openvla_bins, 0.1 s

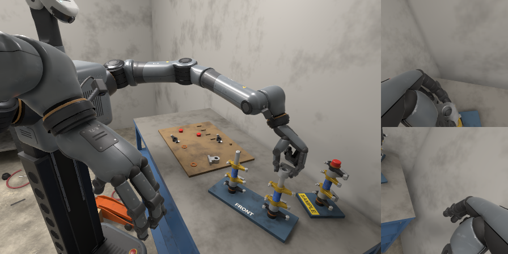R -104 116 335, -3 90 44, 90 22 -38, 96, tips 17 -13 122, 29 106 123, 6 107 125, -18 107 121. L 285 129 629, -23 95 20, -91 -29 30, 13, tips 16 -26 123, 25 -65 125, 6 -45 64, -14 -43 57. Base. Camera 586, 3 -90 -44

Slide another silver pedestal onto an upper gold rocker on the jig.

128 128 128 128 128 128 255 128 128 128 128 128 128 128 128 128 128 128 128 128 128 128 128 128 128 0 128 128 128 128 128 128 128 128 128 128 128 128 128 128 128
